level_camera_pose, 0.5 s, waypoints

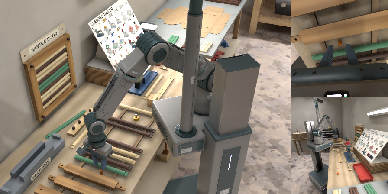R -193 1111 1043, 0 100 0, -85 0 53, 30. Base. Camera 1179, 0 59 81, 100 1 0
R452778511500600500415500553030 B500500500

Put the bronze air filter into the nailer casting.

R452786512500600500415500553026
